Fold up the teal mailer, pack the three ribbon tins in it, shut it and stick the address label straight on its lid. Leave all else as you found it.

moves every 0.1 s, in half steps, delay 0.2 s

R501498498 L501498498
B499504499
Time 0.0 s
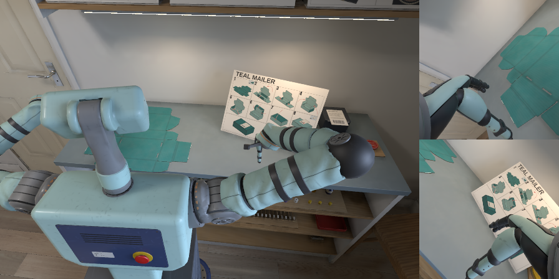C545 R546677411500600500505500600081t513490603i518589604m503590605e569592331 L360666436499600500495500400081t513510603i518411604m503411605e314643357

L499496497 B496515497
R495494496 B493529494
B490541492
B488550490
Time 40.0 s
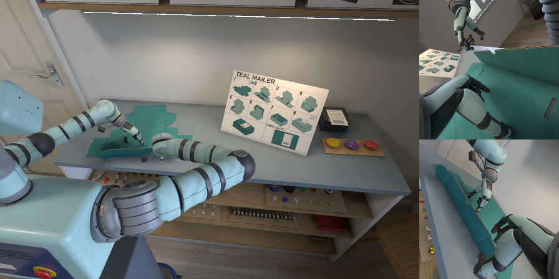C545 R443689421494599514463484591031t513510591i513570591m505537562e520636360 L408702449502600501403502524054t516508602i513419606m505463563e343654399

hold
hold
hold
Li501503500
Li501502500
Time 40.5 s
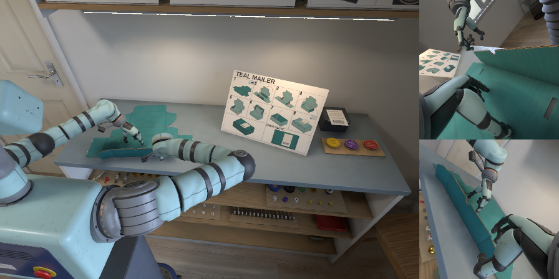C545 R443689421494599514463484591031t513510591i513570591m505537562e520636360 L408702449502600501403501524054t516508602i513419606m505463563e343654399

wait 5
Li501503501
hold
R497498501
R486498510502490501500
R472496519502478501500
R465496525502474501500e480484531
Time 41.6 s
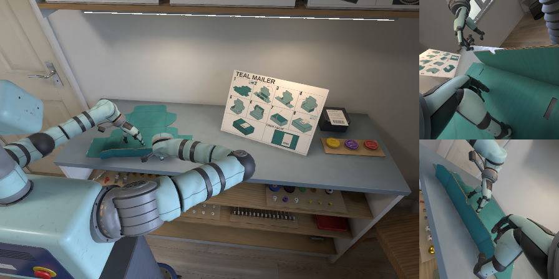C545 R443689421494599514463484591031t513510591i513570591m505537562e520637360 L408702449502600501403501524054t516508602i513419606m505463563e343654399

R464498527502472501500e480484531
R469510533502474501500
R475522540500480500500
R485514535500490500500
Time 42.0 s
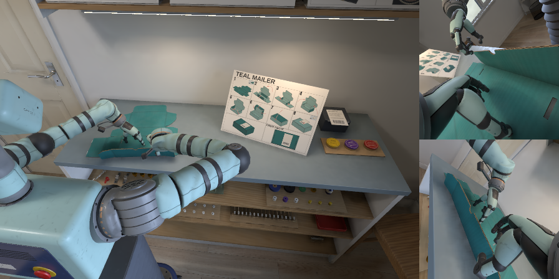C545 R435689427490599514444483581031t513510591i513570591m505537562e515634367 L408702449502600501403501524054t516508602i513419606m505463563e343654399

R495502526
R499498519
R500498517t499500500 Li502502500
R500498506
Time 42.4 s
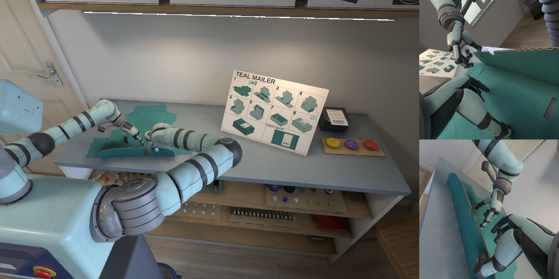C545 R432692434489599513439483577031t513510591i513570591m505537562e511634371 L408702449502600501403501524054t516508603i513419606m505463563e343654399

R500498496
R500498489
R503496486 L497508497i501503501
R519486473500506500500 L500488500500496500500i501504502
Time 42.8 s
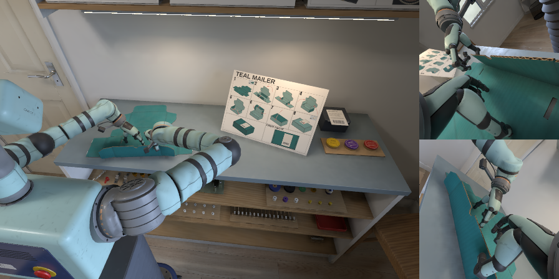C545 R432692435489599513439483578031t513510591i513570591m505537562e511634371 L408702449501600501403501524054t516508602i513418605m505463563e343654399

R537476456500516500500 L501464503500492500500
R541472451500522500500 L504454506500486500500t498501501i500498500
R536478454500526500500 L505466504499482502500t496503501i499492498
R528488453500530500500 L502482501499486502500t496503501i499490497
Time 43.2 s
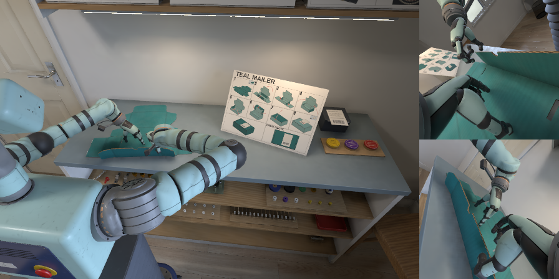C545 R437689430490598514444483581031t512510591i513570591m505537562e516634367 L408699450501600501402501521052t517506603i514421607m505463563e342653399

R519496454500528500500 Lt497502500
R509500469498518499500 Lt498502500
R502500488
R499498497501502498500 Lt500501500
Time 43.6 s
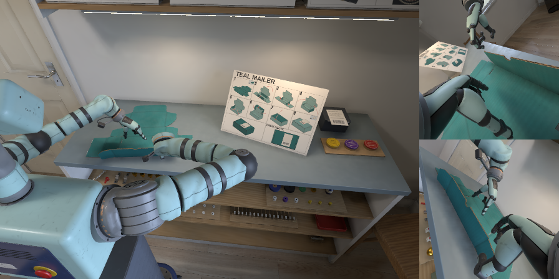C545 R444687420493598517462482591031t512510591i513570591m505537562e522635359 L409695450500600500401500512059t514509604i513412604m505463563e340651400

hold
hold
hold
hold
